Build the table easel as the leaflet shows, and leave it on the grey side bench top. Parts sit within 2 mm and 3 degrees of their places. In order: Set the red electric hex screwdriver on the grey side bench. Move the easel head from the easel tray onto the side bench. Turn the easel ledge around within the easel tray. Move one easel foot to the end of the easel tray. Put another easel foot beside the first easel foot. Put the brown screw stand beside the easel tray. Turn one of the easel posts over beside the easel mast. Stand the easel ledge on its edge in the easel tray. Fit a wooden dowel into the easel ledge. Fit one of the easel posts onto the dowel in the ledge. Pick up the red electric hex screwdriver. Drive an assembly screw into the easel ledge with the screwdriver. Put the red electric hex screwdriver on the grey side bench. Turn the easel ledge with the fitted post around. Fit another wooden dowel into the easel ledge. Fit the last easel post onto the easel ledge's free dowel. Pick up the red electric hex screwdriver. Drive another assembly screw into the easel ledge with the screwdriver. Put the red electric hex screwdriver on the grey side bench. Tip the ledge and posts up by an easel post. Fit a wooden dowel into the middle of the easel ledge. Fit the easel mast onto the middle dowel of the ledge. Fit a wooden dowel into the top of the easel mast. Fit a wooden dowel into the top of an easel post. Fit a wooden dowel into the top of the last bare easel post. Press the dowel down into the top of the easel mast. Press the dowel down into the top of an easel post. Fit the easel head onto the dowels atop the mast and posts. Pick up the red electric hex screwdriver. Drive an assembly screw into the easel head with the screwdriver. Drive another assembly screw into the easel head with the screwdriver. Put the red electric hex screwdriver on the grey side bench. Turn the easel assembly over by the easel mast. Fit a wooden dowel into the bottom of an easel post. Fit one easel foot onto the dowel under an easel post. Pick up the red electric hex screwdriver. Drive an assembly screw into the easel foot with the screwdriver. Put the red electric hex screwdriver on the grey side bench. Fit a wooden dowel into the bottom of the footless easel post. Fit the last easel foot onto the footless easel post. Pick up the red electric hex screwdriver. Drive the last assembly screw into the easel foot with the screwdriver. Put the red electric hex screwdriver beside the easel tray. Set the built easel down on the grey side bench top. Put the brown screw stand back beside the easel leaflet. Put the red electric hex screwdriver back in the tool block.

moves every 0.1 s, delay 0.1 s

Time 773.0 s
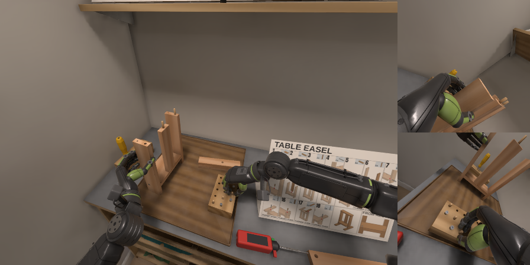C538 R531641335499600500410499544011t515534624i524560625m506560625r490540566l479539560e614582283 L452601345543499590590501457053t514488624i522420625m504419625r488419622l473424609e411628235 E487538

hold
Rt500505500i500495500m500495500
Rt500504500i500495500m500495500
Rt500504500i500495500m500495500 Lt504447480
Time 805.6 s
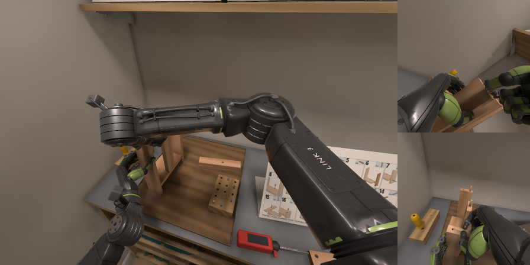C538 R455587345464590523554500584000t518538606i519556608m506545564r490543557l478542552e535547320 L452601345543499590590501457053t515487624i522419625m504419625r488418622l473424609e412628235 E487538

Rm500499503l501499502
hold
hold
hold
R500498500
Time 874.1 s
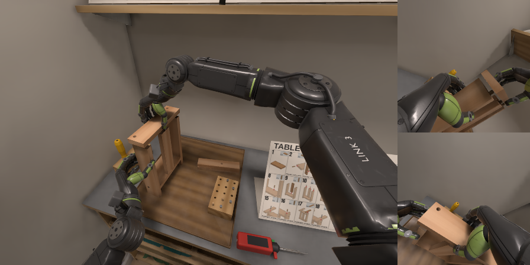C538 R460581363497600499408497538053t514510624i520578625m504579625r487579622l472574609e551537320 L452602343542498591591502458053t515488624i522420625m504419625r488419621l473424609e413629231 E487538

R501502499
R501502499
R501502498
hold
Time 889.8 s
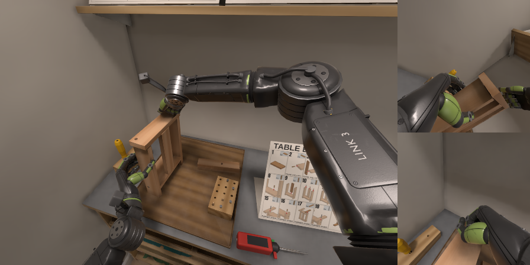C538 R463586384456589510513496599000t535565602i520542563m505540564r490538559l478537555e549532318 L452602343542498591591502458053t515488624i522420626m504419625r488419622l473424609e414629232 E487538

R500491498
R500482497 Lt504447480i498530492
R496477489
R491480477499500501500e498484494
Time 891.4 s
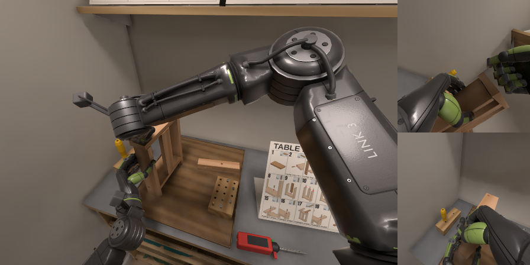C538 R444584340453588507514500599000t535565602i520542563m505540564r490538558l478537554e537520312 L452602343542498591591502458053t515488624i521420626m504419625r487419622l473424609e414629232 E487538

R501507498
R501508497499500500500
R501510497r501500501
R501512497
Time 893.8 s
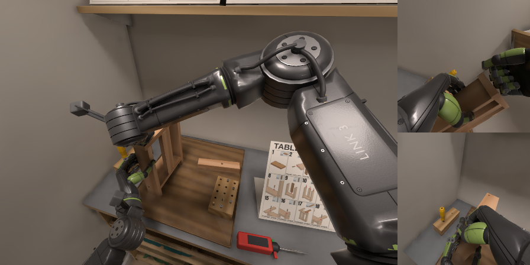C538 R444586341457590510514496599000t535565602i520542563m505540564r491538560l478537555e535521312 L452602344542498591591502458053t515488624i521420625m504419625r487419622l473424609e414629232 E487538

hold
hold
R501490498
R502480498 L501500500
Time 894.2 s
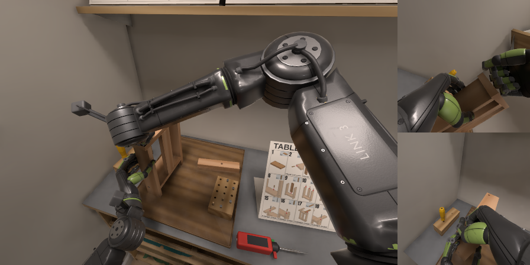C538 R444586340456590509514497599000t535565602i520542563m505540564r490538559l478537554e536520312 L452602343542498591591502458053t515488624i521420625m504419625r487419622l473424609e414629232 E487538

R507475498500496498500
R513478496499492494500e515486495
R518486495499489491500
R521495493499486489500
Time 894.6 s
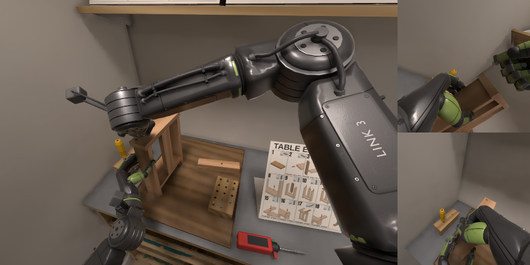C538 R448577339461592505506497600000t535565602i520542563m505540564r490538559l478537554e541515310 L452602343542498591591502458053t515488624i521420625m504419625r487419622l473424609e414629232 E487538

R522500493499485489500
R522501493499485489500
R522501492499485488500
R521500492499485488500
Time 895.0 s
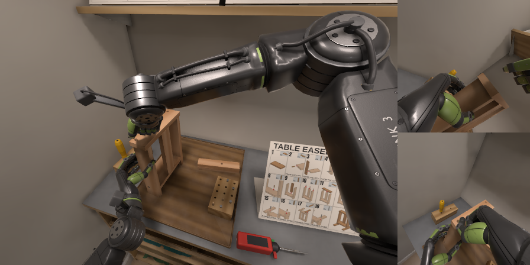C538 R457578336477597497483499599000t535565602i520542563m505540564r490538559l478537554e550515310 L452602343542498591591502458053t515488624i521420625m504419625r487419622l473424609e414629232 E487538

R521501492499485488500
R521501493499486488500
R521501492499485488500
R521501492498485488500e511498498
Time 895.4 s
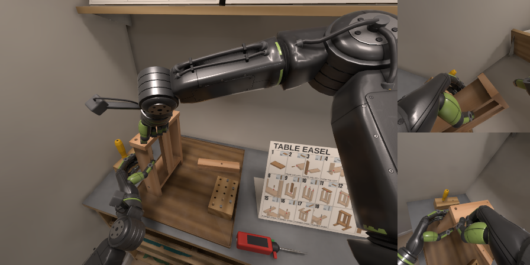C538 R467578333497600492462506592000t535565602i520542563m505540564r490538559l478537554e556515310 L452602343542498591591502458053t515488624i521420625m504419625r487419622l473424609e414629232 E487538

R521501492498486488500
R521501491499486489500
R521502491499485489500
R521503492498484489500
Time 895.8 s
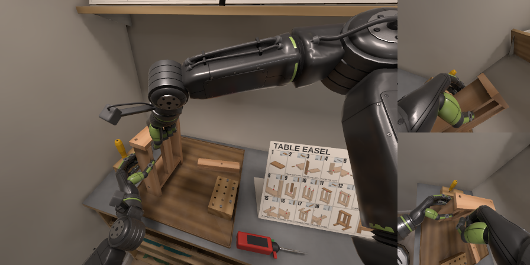C538 R477579329516598492444516582000t535565602i520542563m505540564r490538559l478537554e560514309 L452602344542498591591502458053t515488624i521420625m504419625r487419622l473424609e414629232 E487538

R520505491497484489500
R520507491497485490500
R519508491496485490500
R519509491495485491500
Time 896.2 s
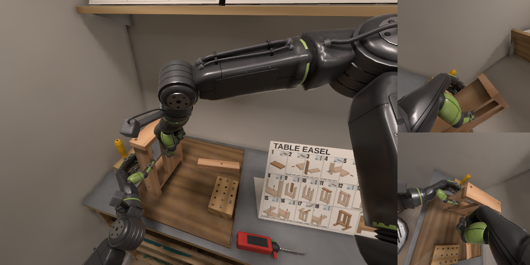C538 R486582326533594493430529565000t535565602i520542563m505540564r490538559l478537554e564517310 L452602344542498591591502458053t515488624i521420625m504419625r487419622l473424609e414629232 E487538

R519511491495484492500e507506502
R519513491494484492500
R517513491493484492500
R517514491493484492500
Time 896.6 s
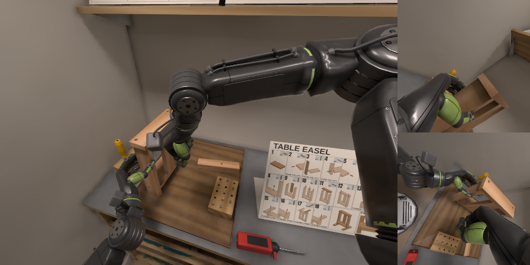C538 R495587322546589495421544544000t535565602i520542563m505540564r490538559l478537554e567520312 L452602344542498591591502458053t515488624i521420625m504419625r487419622l473424609e413629232 E487538

R517514490493485493500
R517514490493485493500 Lt502447480m500517496r501508499
R517514491493484493500
R518514491493484493500
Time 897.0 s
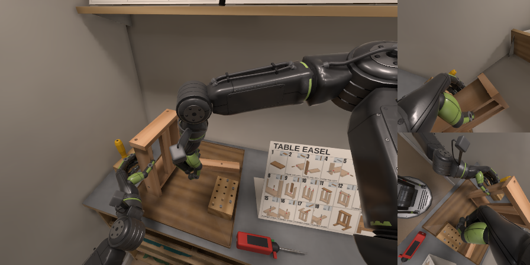C538 R502593318557582498419556519000t535565602i520542563m505540564r490538559l478537554e569525314 L452602344542498591591502458053t515488624i521420625m504419625r488419622l473424609e413629232 E487538

R518515490492485492500
R518514490493485492500e500507503
R517514490493484493500e500507503
R517514490493484493500e500509503
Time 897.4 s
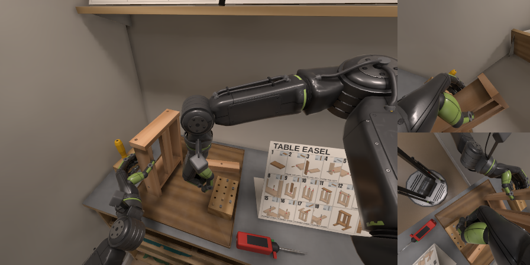C538 R510599314565576504425565493000t535565602i520542563m505540564r490538559l478537554e570529315 L452602343542498591591502458053t515488624i521420625m504419625r488419622l473424609e413629232 E487538

R518515490493485493500e499509503
R518514490492485493500
R518514490491485494500
R518516490491485494500
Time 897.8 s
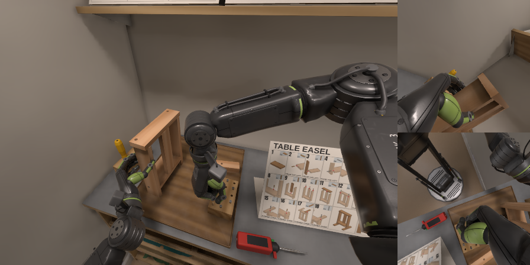C538 R518605311571570512436570468000t535565602i520542563m505540564r490538559l478537554e570534317 L452602344542498591591502458053t515488624i521420625m504419625r488419622l473424609e413629232 E487538

R518516490490486495500
R518516490488487497500
R519516491486488498500
R518516491485489499500
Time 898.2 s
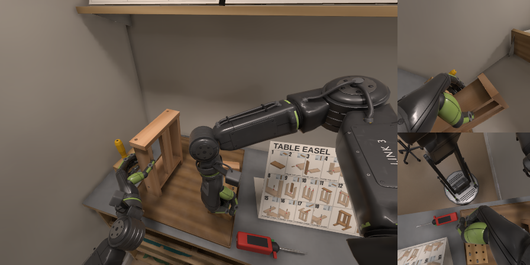C538 R526613307572568515450566444000t535565602i520542563m505540564r490538559l478537554e573541318 L452602344542498591591502458053t515488624i521420625m504419625r488419622l473424609e414629232 E487538

R517516492484490500500
R516516493484491501500
R516516493484492501500
R516516492483492501500
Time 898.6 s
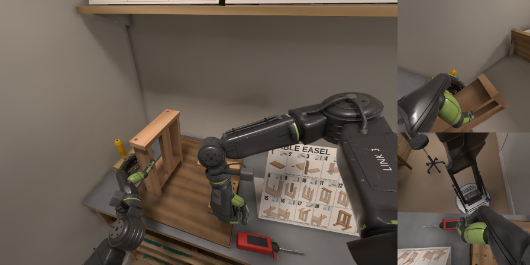C538 R533620303570571509459550423000t535565602i520542563m505540564r490538559l478537554e577549318 L452602344542498591591502458053t515488624i521420625m504419625r488419622l473424609e413629232 E487538

R515517493483492501500e503516500
R515516493484492500500
R515516492484491500500
R516516492483492501500
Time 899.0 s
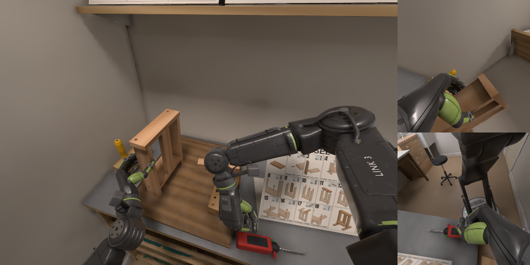C538 R540628300569573499470528409000t535565602i520542563m505540564r490538559l478537554e578557318 L452602344542498591591502458053t515488624i521420625m504419625r488419622l473424609e413629232 E487538

R516517493483492501500
R515516493484492501500
R513514493486493501500
R511511495488494500500
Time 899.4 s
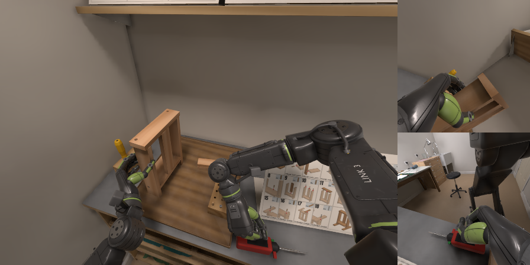C538 R546635297568573489481503402000t535565602i520542563m505540564r490538559l478537554e578565317 L452602344542498591591502458053t515488624i521420625m504419625r488419622l473424609e413629232 E487538

R507507496492496500500
R504504498496498500500
R502502498498499500500
hold
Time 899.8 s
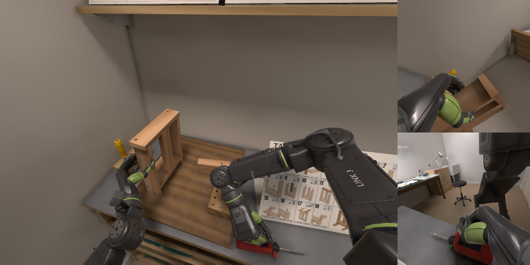C538 R549638295568571484486492401000t535565602i520542563m505540564r490538559l478537554e578568317 L452602344542498591591502458053t515488624i521420625m504419625r488419622l473424609e413629232 E487538

hold
R500499500
hold
hold
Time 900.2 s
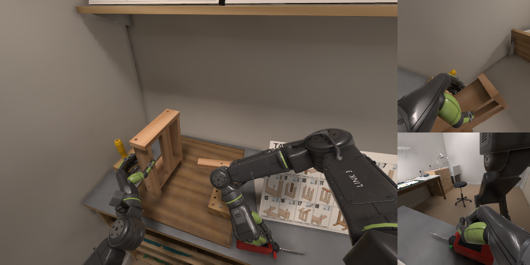C538 R549638295568571484486491401000t535565602i520542563m505540564r490538559l478537554e578568317 L452602344542498591591502458053t515488624i521420625m504419625r488419622l473424609e413629232 E487538

R500499500
hold
hold
hold
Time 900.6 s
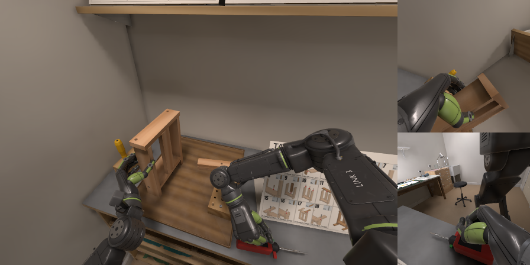C538 R549638296568571484486492401000t535565602i520542563m505540564r490538559l478537554e578568317 L452602344542498591591502458053t515488624i521420625m504419625r488419622l473424609e413629232 E487538

Rt499499502i500498504m500500501
Rt499488511i500494523m500499513r500499502l500500501
Rt496466522i501511551m500510540r500499527l502495511
Rt491442520i502549557m499541555r498520556l500506540
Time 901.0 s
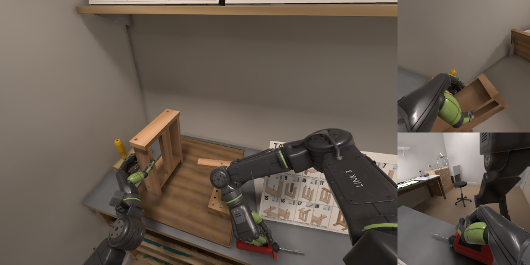C538 R549638296568571484486492401000t535556610i520536578m505538573r490536561l478537556e578568317 L452602344542498591591502458053t515488624i521420625m504419625r488419622l473424609e413629232 E487538

Rt484446510i503564536m499564543r498556556l496540552
Rt487462500i499547508m499553518r498568531l493566533
Rt489480496i498521497r500541507l494558505
Rt494489497i499509497m500509499r500515499l498525495
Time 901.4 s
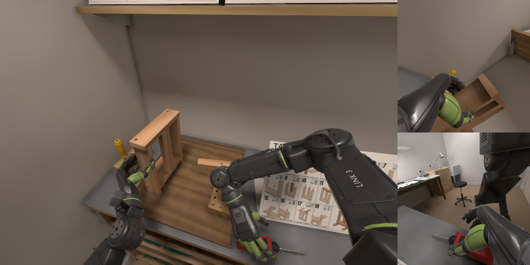C538 R549638296568571484486492401089t519496625i521599626m504601626r488595623l473586609e578568317 L452602344542498591591502458053t515488624i521420625m504419625r488419622l473424609e413629232 E487538

Rr500508499l500508496
Rl500505498
R500500500i500500501l499503498
Ri500499501l500502499
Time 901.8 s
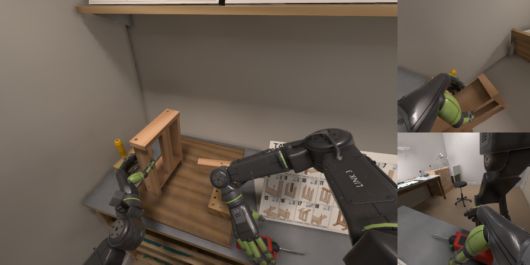C538 R549638296568571484486492401096t515488623i521605624m504606625r488606622l472604602e578568317 L452602344542498591591502458053t515488624i521420625m504419625r488419622l473424609e413629232 E487538

Rt500508501i500488501m500491500r500492499l500495503
R499501499t500511501i500485501m500487500r500488499l500490505 Lt504447480i499531492
R499503499501499500500t500514501i500488500m500487500r500489500l500491504
R500504500t500512500i500489500m500487500r500488500l500490503
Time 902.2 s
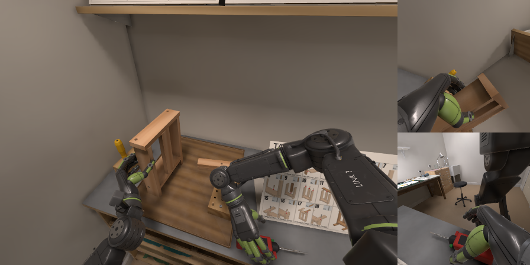C538 R549639296568571484486492401081t515497624i521592625m504595625r488596621l472595607e577569317 L452602344542498591591502458053t515488624i521420625m504419625r488419622l473424609e413629232 E487538

R500504499t500512500i500495500m500488500r500488500l500491502
R499504499t500505500i500495500m500495500r500490500l500492501
R499505500500499500500t500504500i500496500m500496500l500496500e494500502
R499505500t500501500i500499500m500499500
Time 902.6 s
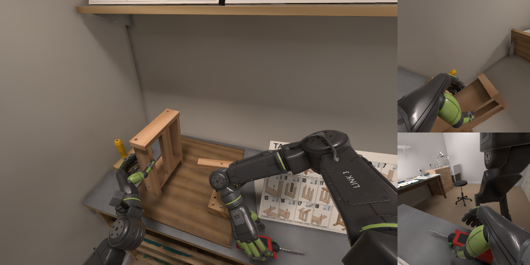C538 R549641296569571485487492401059t515509624i521584625m504584625r488583622l472584609e576570317 L452602344542498591591502458053t515488624i521420625m504419625r488419622l473424609e413629232 E487538

R499504500t501514499i500494500m500496500
R500504499t500503500i500498500m500499500
R500504499501499500500i500499500
R500504500
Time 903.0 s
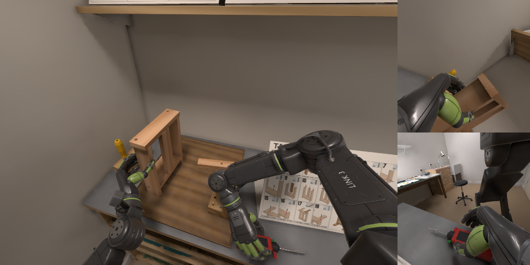C538 R549644296569571486488492401049t515516624i521579626m504581625r488582622l472583609e575571317 L452602344542498591591502458053t515488624i521420625m504419625r488419622l473424609e413629232 E487538

R500504500i500501500
R499504499t500499500
R499504499
R500504500
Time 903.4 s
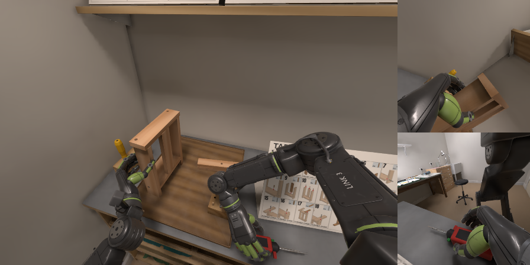C538 R548646296569571487488493401052t515513624i521580626m504581625r488582622l472583609e574572317 L452602344542498591591502458053t515488624i521420625m504419625r488419622l473424609e413629232 E487538

R500506500
R500511499
R500513499
R501510499
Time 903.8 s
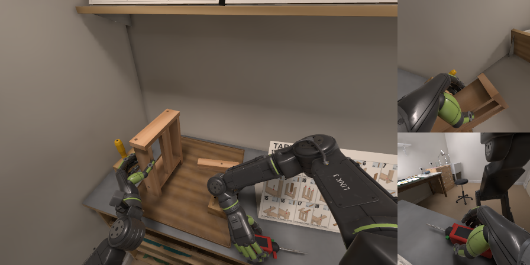C538 R548650296569571487488493401053t515513624i521580625m504581625r488582622l472583609e572575317 L452602344542498591591502458053t515488624i521420625m504419625r488419622l473424609e413629232 E487538

R500506499500499500500
hold
hold
Rt500502500i500498500m500498500r499498500l500497500
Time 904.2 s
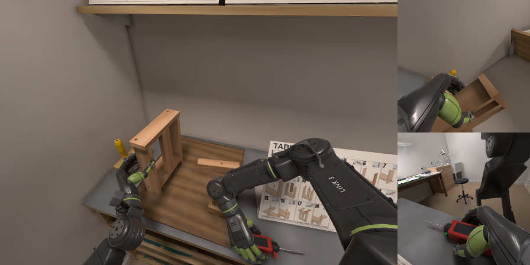C538 R548652296569571487489493401053t515513624i521580625m504581625r488582622l473583609e572576317 L452602344542498591591502458053t515488624i521420625m504419625r488419622l473424609e413629232 E487538

Rt500505500i500495500m500495500r499495500l500494500
Ri500495500l500494500
Rt500504500i500495500m500495500r500495500l500494500
Rt500504500i500495500m500495500r500495500l500494500
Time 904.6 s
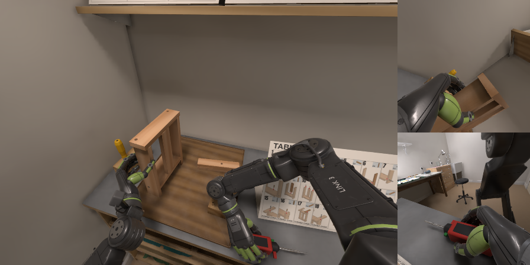C538 R548652296569571487489493401044t515517624i521576626m504576625r487578622l473577609e572576317 L452602344542498591591502458053t515488624i521420625m504419625r488419622l473424609e413629232 E487538

R501500500t500504500i500498500m500495500r500495500l500494500
Rt500501500i500500499m500495500r500495500l499495500
Rt501509498i500493498m500498499r500493500
Rt502526493i500484497m500494498r500495500l499499500
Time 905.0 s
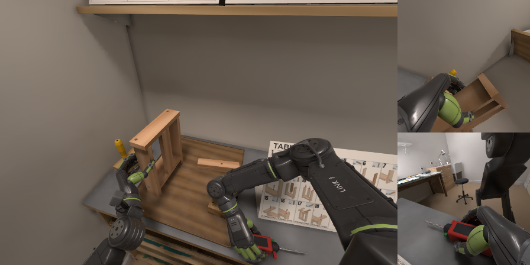C538 R548652296569571487489492401039t515519625i521575625m504573626r488573622l473571609e572576317 L452602344542498591591502458053t515488624i521420625m504419625r488419622l473424609e414629232 E487538

Rt504539485i499477494m500490496
Rt504540484i499477493m500489496r500495499
Rt504540484i499475493m500487496r500494498l499498500
hold
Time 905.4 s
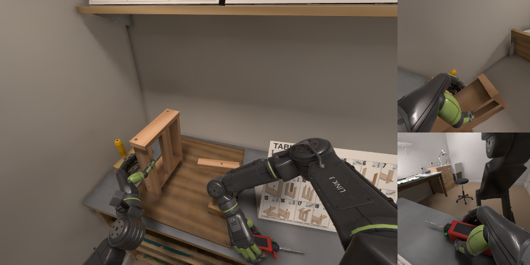C538 R548652296569572487489492401036t515522624i520574625m504573625r488572622l473571609e572576317 L452602344542498591591502458053t515488624i521420625m504419625r488419622l473424609e413629232 E487538

hold
Rr500495499
hold
R500498499
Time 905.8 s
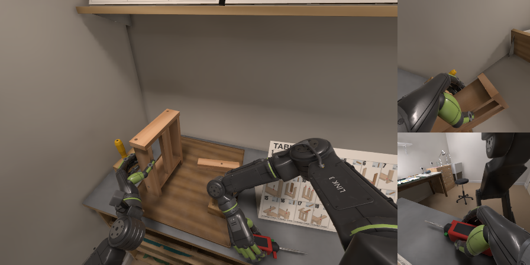C538 R548652296569571487489492401036t515522624i520573625m504572625r488571622l473570609e572576317 L452602344542498591591502458053t515488624i521420625m504419625r488419622l473424609e413629232 E487538

R500490499
R500479499
R499471500e507481502
R498466501501501501500e507478502
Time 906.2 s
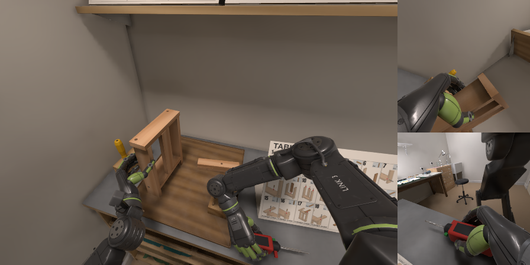C538 R548646296569571487489493401036t515522624i520573625m503572625r487571622l472570609e574571317 L452602343542498591591502458053t515488624i521420625m504419625r488419622l473424609e413629232 E487538

R497464504503502503500
R495464507505504506500
R493463512507506510500
R491462516509507512500
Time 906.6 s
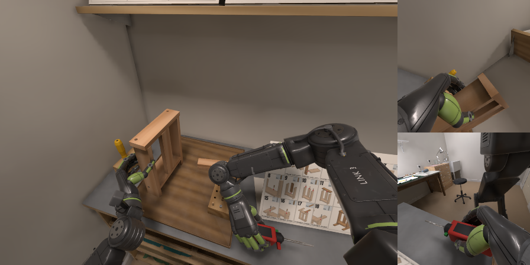C538 R547632299563577489486498401036t515522624i520573625m503572625r487571622l472570609e582561316 L452602343542498591591502458053t515488624i521420625m504419625r488419622l473424609e413629232 E487538

R491463517510507513500e522473490
R491466517510507513500e521476489
R492471516509507513500e520482488
R494475516510507513500
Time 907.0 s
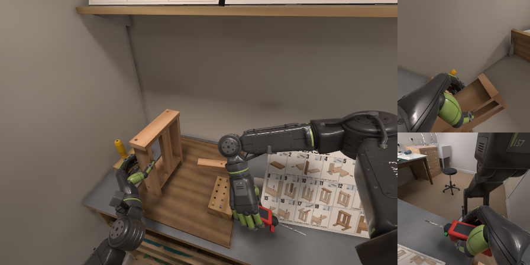C538 R542617307546589496474508404035t515522624i520573625m503572625r487571622l472570609e591551311 L452602343542498591591502458053t515488624i521420625m504419625r488419622l473424609e413629232 E487538

R494479516510507513500
R495482516510507514500
R495486515510507514500t502539484l501499500
R496489515510507513500
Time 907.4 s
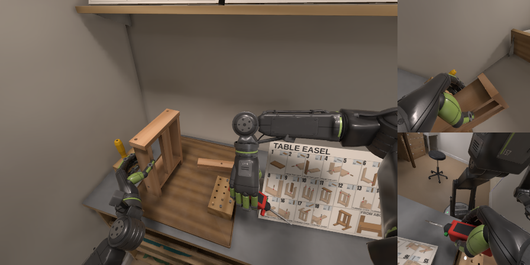C538 R539609315526596506462516409035t515522624i520573625m503572625r487571622l472569609e600548305 L452602344542498591591502458053t515488624i521420625m504419625r488419622l473424609e413629232 E487538

R496492515511507513500
R497493515511508514500
R497494515510508514500
R497495515510507514500
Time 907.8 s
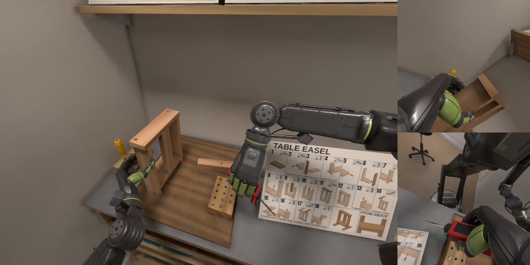C538 R537606322508598519448520417035t515522624i520573625m503572625r487571622l473569609e608550297 L452602344542498591591502458053t515488624i521420625m504419625r488419622l473424609e413629232 E487538

R497495515511507514500
R497496514511507513500
R496496514511507514500
R496496514510507514500
